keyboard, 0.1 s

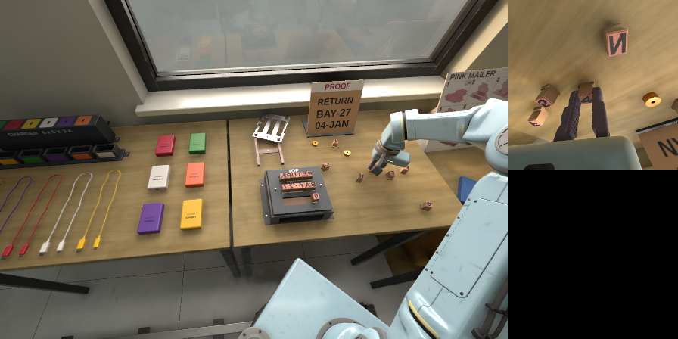R 424 602 433, 1 100 1, -93 0 37, 18. Base. Camera 628, 0 82 57, 100 0 0

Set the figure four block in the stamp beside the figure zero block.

> x5
